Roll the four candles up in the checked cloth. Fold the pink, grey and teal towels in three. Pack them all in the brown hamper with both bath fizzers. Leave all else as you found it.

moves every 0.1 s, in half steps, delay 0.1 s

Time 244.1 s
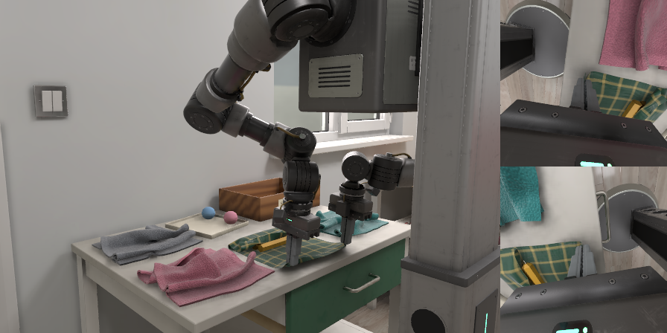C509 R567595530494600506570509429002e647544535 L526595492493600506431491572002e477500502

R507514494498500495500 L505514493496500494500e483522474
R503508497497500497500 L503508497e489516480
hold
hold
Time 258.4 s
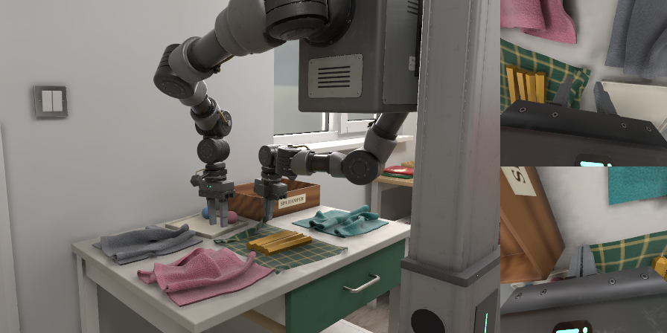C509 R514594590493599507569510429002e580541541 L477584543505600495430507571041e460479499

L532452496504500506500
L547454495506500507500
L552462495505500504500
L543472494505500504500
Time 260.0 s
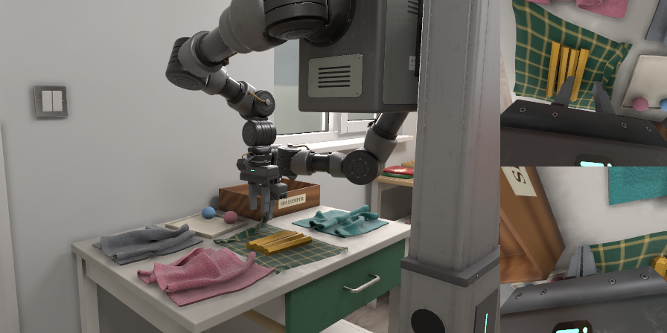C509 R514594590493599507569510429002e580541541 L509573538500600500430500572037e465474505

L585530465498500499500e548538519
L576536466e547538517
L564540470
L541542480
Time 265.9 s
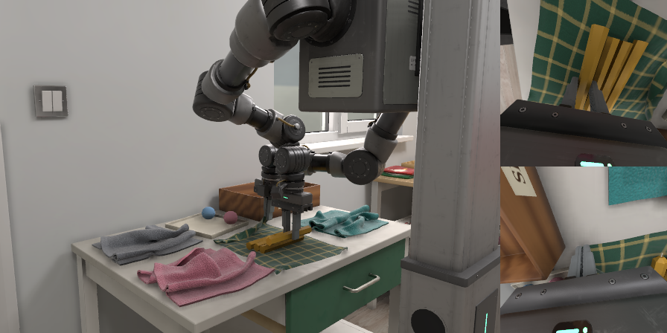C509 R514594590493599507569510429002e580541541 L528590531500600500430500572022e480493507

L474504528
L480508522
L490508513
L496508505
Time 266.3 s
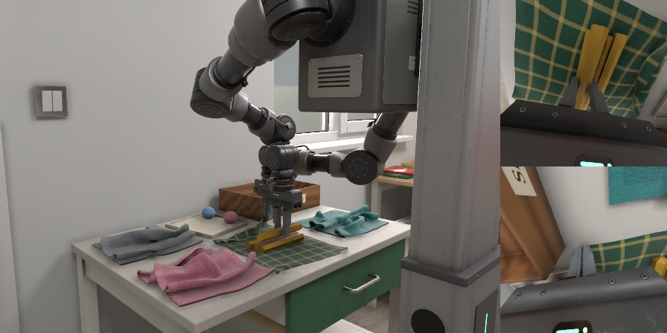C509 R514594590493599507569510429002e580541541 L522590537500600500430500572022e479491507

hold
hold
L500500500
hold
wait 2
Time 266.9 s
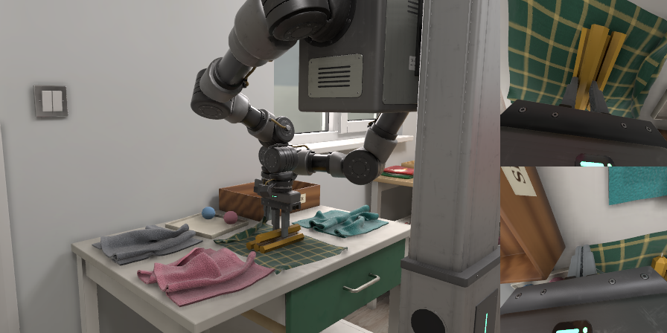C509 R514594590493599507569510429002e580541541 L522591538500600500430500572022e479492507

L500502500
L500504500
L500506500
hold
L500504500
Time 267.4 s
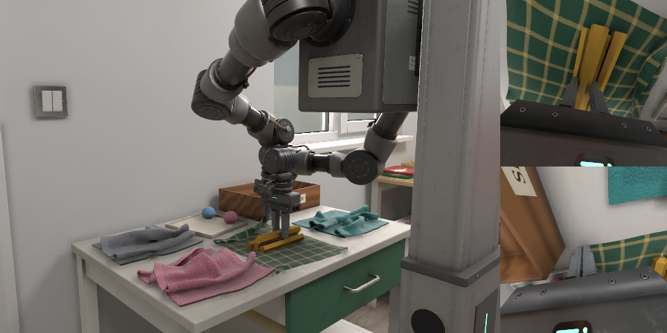C509 R514594590493599507569510429002e580541541 L522592538500600500430500572022e479492507

L502504501
L503504499
L500502500
L498502499
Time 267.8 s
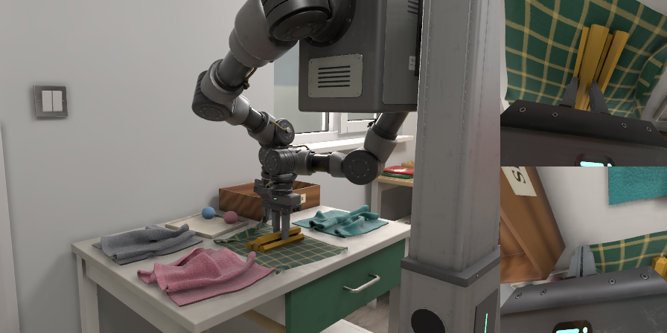C509 R514594590493599507569510429002e580541541 L522593538500600500430500572022e479493507

L500500500
hold
hold
hold
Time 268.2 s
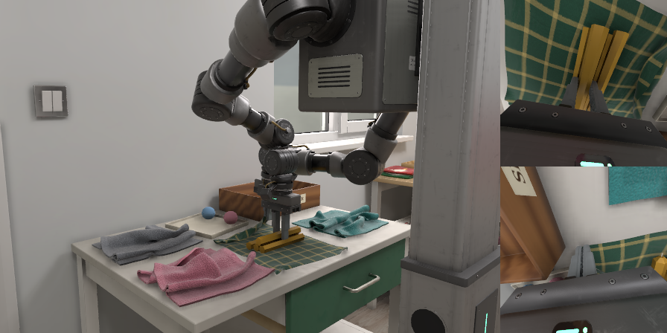C509 R514594590493599507569510429002e580541541 L522593538500600500430500572022e479493507

hold
hold
R500500500500500500516 L500500500500500500510
L498500499500500500504
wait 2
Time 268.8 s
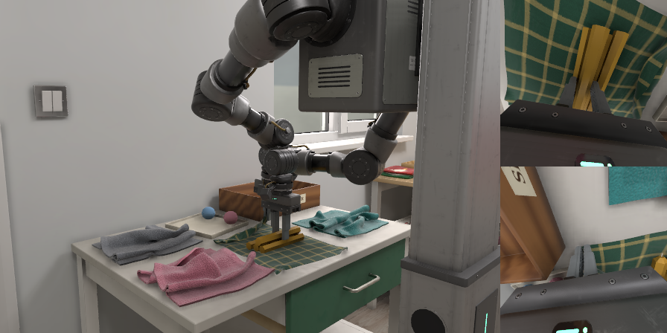C509 R514594590493599507569510429012e580541541 L522593538500600500430500572026e479493507

hold
hold
hold
hold
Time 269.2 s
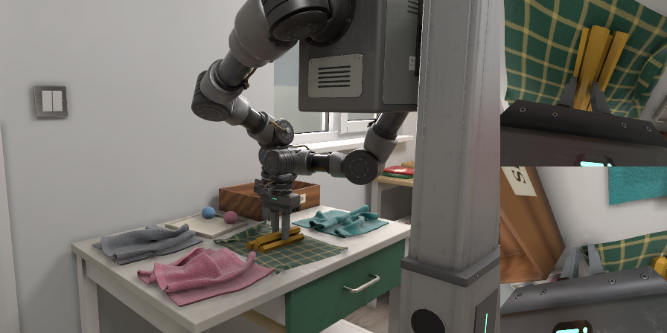C509 R514594590493599507569510429018e580541541 L522593538500600500430500572026e479493507

hold
R500494500 L503496499
R500490500 L503492499
R500484500 L500486500
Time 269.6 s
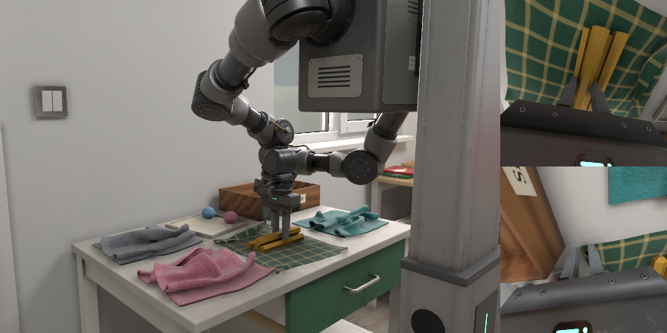C509 R514594590493599507569510429018e580541541 L522592538500600500430500572026e479493507

R500480500 L500484500
R500476500 L500484500
R501478498 L500484500
R500478500 L500482500
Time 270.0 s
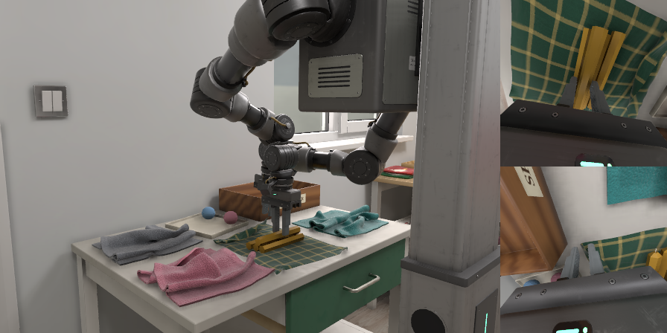C509 R514590590493599507569510429018e581541543 L522589538500600500430500572026e478491507

R500478500 L500482500
R500482500 L502486501
R500488500 L500490500
R500494500
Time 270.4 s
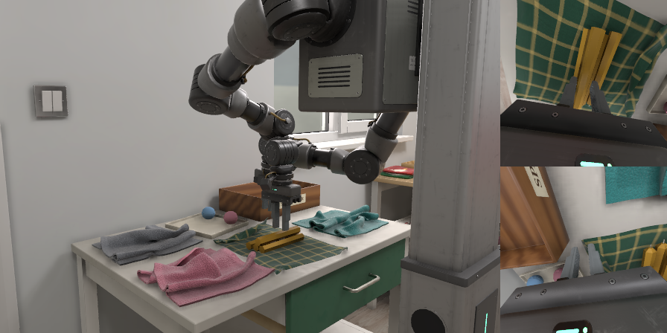C509 R514586590493599507569510429018e582540544 L522586538500600500430500572026e477489508

hold
hold
hold
R513490488501500498504 L502492490500500500496
R527480476499500497500 L502482479
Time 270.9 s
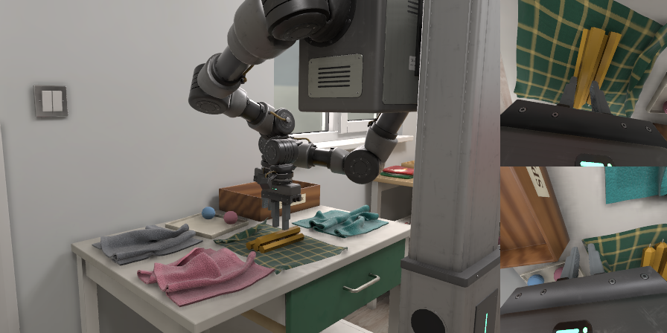C509 R514585590493599507569510429018e582540544 L522586538500600500430500572026e477489508

R542470461497500497500 L501472466
R551464449497498497500 L501468455
R558468441495498496500 L501472451
R561476439495500496500 L502480451e480480496
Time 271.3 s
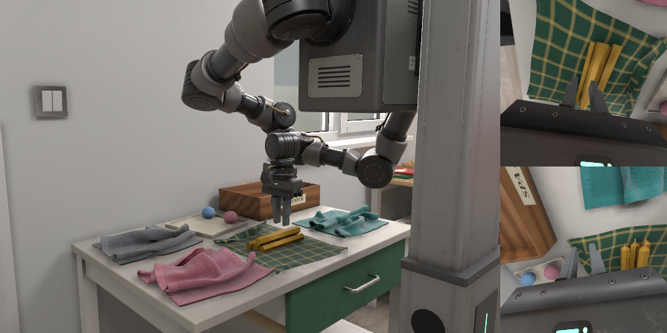C509 R523579581495600506570508429022e590543544 L522580530500600500430500572022e473487506

R563488435495500496500e566516492 L501492449e485474500
R561498434 L499498450498500499500e486484497
R555504438497500497500e558514474 L499502454
R546504445e540518443 L498502462
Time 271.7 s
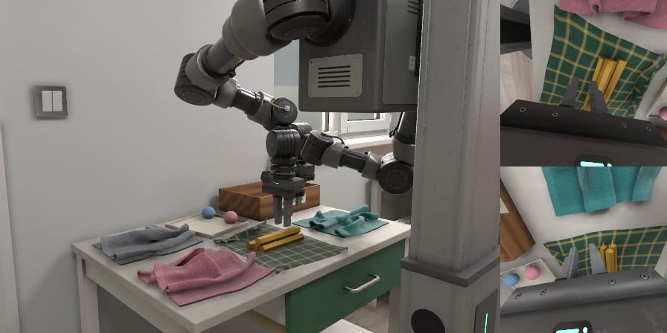C509 R536576568497600504570505429022e604547543 L522578520500600500430500572022e470483505

R541504447497500497500e519520393 L497502464
R548508440e520516376 L498504458
R560510427e547508405 L499506450
R564510420499500497500e570504440 L498508445
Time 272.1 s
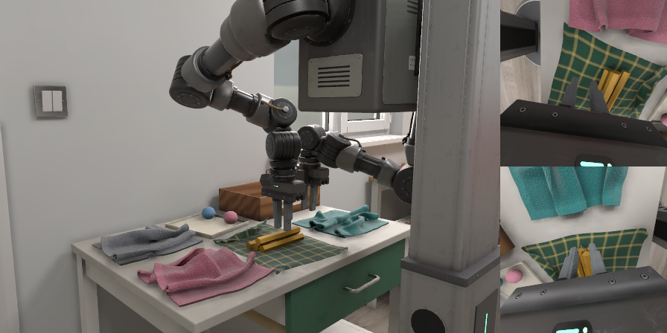C509 R546578556498600502570503429022e610550525 L522579512500600500430500572022e467485503

R564510420497500497500e576498457 L499508448
R560514427 L500510452
R553514433496500499500 L500512457
R545516443 L499514461
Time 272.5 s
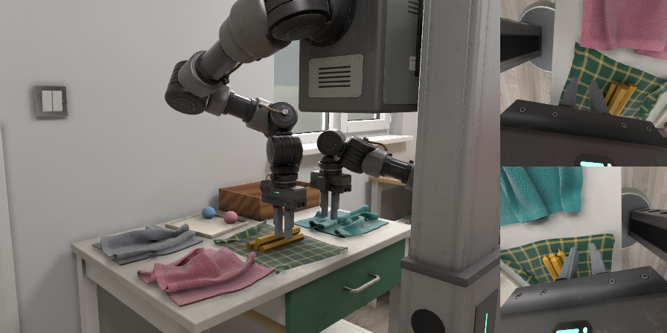C509 R558580541500600501570501429022e625550514 L522581502500600500430500572022e465488500

R537518450 L501514466
R531522461 L502518473
R526528467 L503526475
R520530478 L502526484
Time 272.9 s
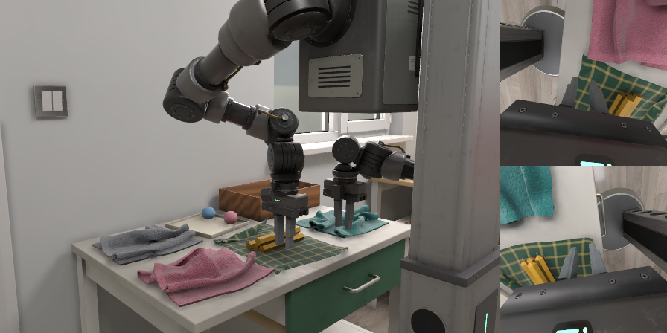C509 R566584531500600500570501429022e637548509 L522585495500600500430500572022e465493498

R513526484 L503520488
R507514492 L500512494
hold
hold
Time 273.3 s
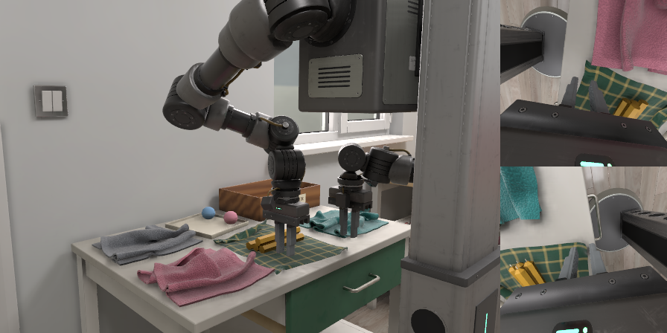C509 R568588528500600500570500429022e643546509 L522588493500600500430500572022e465497496

hold
R492508493 L500508500
R486516486 L499516497
R480524479 L498524495
R480526479 L497526497
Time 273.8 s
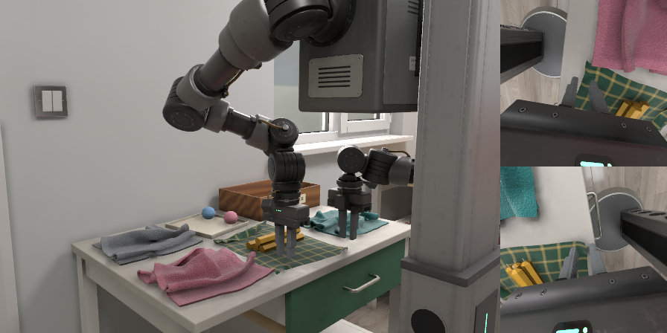C509 R567590527500600500570500429022e642546509 L522590493500600500430500572022e465498495

R486526486 L501526498
R494522493 L501522498
R499520497 L500518500502500501500
R500516500 L500516500
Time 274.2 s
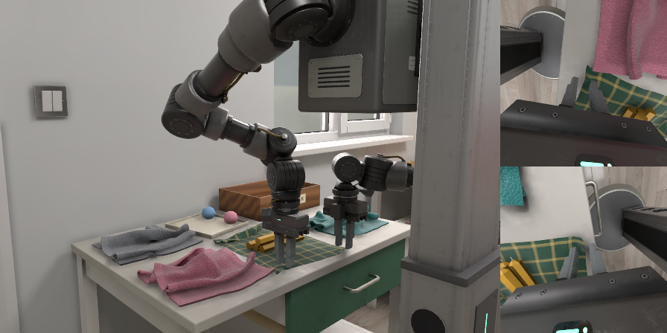C509 R564595524500600500570500428022e641547511 L522595492500600500430500572022e465502492

R500512500 L500512500
R500508500 L500508500
hold
hold
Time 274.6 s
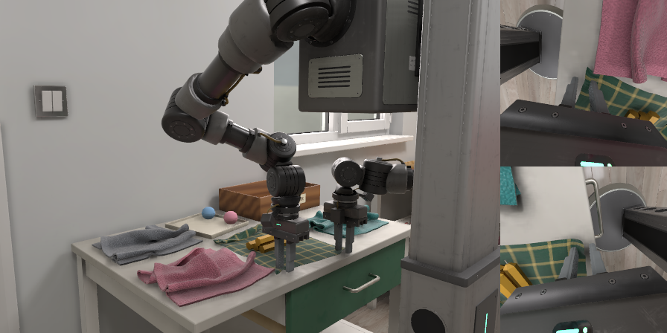C509 R564598524500600500570500429022e641547511 L522598492500600500430500572022e465504491

hold
hold
R500502500 L500502500
R500504500 L500504500
R500504500 L500504500
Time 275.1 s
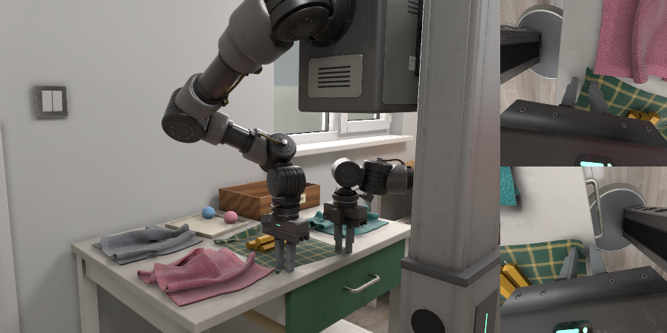C509 R564598524500600500570500429022e641547511 L522598492500600500430500572022e465504491

R500504500 L500504500
R500506500 L500504500
L498506499
hold
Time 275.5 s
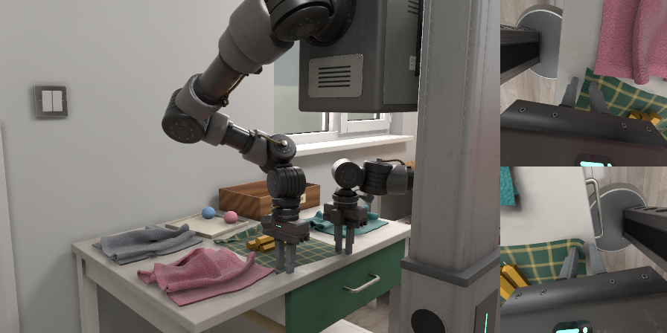C509 R564599524500600500570501429022e641547512 L522599492500600501430499572022e465504490

R500506500
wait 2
R500506500498500499497 L500506500498500499497
L500504500
hold
